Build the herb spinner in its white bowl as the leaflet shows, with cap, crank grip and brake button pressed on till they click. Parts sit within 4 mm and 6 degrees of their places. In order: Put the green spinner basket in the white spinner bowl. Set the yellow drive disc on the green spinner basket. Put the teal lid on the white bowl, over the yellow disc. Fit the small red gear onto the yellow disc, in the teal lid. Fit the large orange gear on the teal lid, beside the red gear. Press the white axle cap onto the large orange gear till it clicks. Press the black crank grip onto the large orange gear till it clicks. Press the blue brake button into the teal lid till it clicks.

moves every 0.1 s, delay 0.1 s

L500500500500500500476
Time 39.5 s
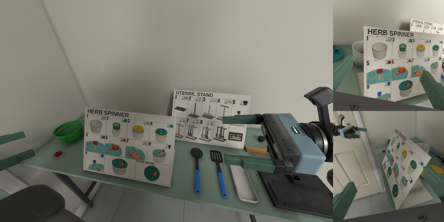C535 R532555295410528532532495594110e607599235 L397571306557520580581499442110e377590191 E521534

hold
hold
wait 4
L499500501
L498500502501499501500
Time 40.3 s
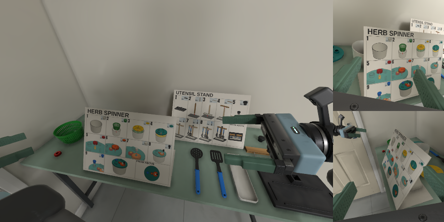C535 R532555295410528533533495594110e607599235 L397571306557520580581499442086e377590191 E521534

L495501504502498502500
L493502506503497504500
L491502509504497505500
L488502511505496506500
L485502512506495507500
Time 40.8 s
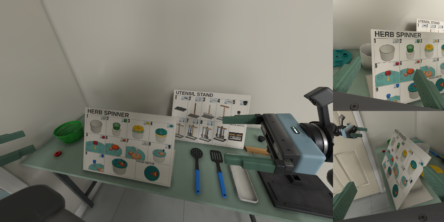C535 R532555295410528533533495594110e607599235 L394572309552519583584507446086e377591193 E521534

L483502513506494509500
L481503515507493510500
L479503516508493511500e500510510
L477502518509492513500e500511511
L475501519509491514500e500510511
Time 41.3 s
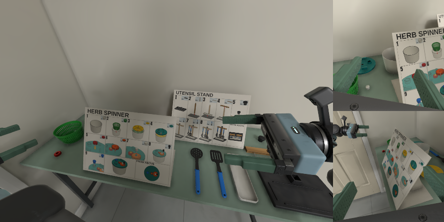C535 R532555295410528533533495594110e607599235 L383573317538516591586530459086e376595197 E521534

L474501519509490515500
L472501519509490517500
L472500519509489519500
L471498519510489521500e500511515
L471497519510488523500e501512518
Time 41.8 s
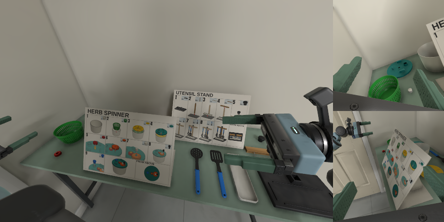C535 R532555295410528533533495594110e607599235 L368573328516507598576562483086e375599204 E521534

L471495519510488524500e500510518
L472494518509488525500e499508518
L473493518509487527500e500509519
L476490517509486528500
L479488516508486529500
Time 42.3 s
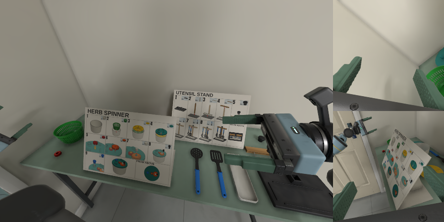C535 R532555295410528533533495594110e607599235 L353570338493490599538592511086e375605214 E521534

L481487516507486531500
L485485516507486533500
L490484515507486534500
L495483515507486535500
L500483515506486536500
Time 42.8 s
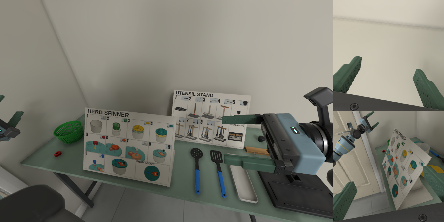C535 R532555295410528533533495594110e607599235 L345562347480467592473592527086e376609226 E521534

L505482515506486538500
L510482516506486539500
L515483516505486539500e502502525
L521485517505487540500
L526487518506487541500
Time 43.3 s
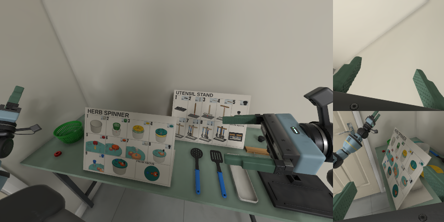C535 R532555295410528533533495594110e607599235 L350552356489445583413545519086e376610240 E521534

L529490518506487541500e502499525
L532494519506488541500e502497524
L535498520505489542500e501495523
L537502521505490543500e501494523
L536508521505491543500e501493522
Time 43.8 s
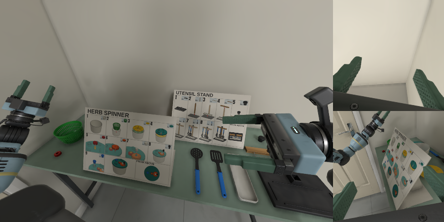C535 R532555295410528533533495594110e607599235 L367548366519438576406467497086e377609253 E521534

L535512521506493542500e500492521
L533517520505494542500e500491520
L531522520505495542500e500491519
L527525519505496541500e500490519
L522530519503497540500e500489517
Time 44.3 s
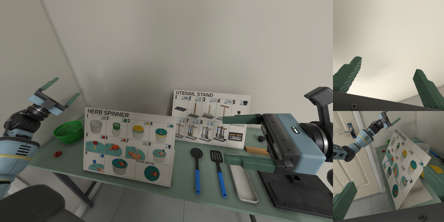C535 R532555295410528533533495594110e607599235 L386557378552460575460411480086e377604265 E521534

L517531517503499540500e499488517
L512534515502500539500e499488516
L506536513501501537500e500489514
L501535511500502536500e500488514
L496535508499503535500e499488513
